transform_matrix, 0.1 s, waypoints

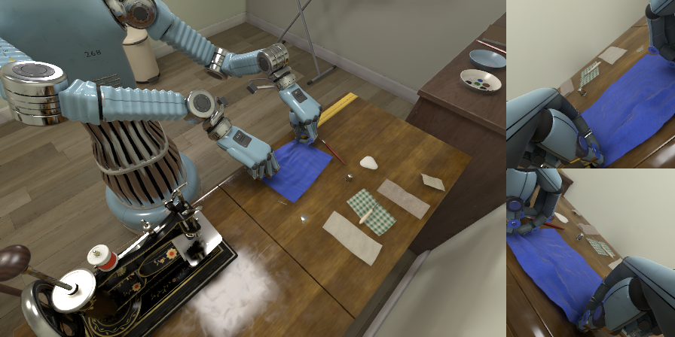R 559 328 15, 0 0 -100, 79 61 0, 0, tips 19 79 125, 18 95 126, 7 67 80, -9 64 58, -22 62 51. L 507 497 16, 0 0 -100, -97 -24 0, 0, tips 18 -76 127, 19 -92 127, 7 -70 79, -9 -62 60, -22 -62 52. Camera 923 110 592, -54 28 -80, 47 88 0
right matrix: -0.611 0.791 0.004 0.559 0.791 0.611 -0.001 0.328 -0.003 0.002 -1.000 0.015; gripper: 0.000; thumb: 0.019 0.079 0.125; index: 0.018 0.095 0.126; middle: 0.007 0.067 0.080; ring: -0.009 0.064 0.058; little: -0.022 0.062 0.051
left matrix: 0.244 -0.970 -0.003 0.507 -0.970 -0.244 -0.004 0.497 0.003 0.004 -1.000 0.016; gripper: 0.000; thumb: 0.018 -0.076 0.127; index: 0.019 -0.092 0.127; middle: 0.007 -0.070 0.079; ring: -0.009 -0.062 0.060; little: -0.022 -0.062 0.052

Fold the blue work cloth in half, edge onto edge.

right matrix: -0.606 0.795 0.003 0.557 0.795 0.606 0.000 0.327 -0.002 0.002 -1.000 0.020; thumb: 0.017 0.082 0.124; index: 0.018 0.094 0.125; middle: 0.008 0.066 0.077; ring: -0.010 0.065 0.058; little: -0.021 0.061 0.052
left matrix: 0.243 -0.970 -0.002 0.505 -0.970 -0.243 -0.004 0.496 0.003 0.003 -1.000 0.021; thumb: 0.016 -0.082 0.125; index: 0.019 -0.088 0.126; middle: 0.007 -0.069 0.075; ring: -0.010 -0.064 0.058; little: -0.021 -0.062 0.051
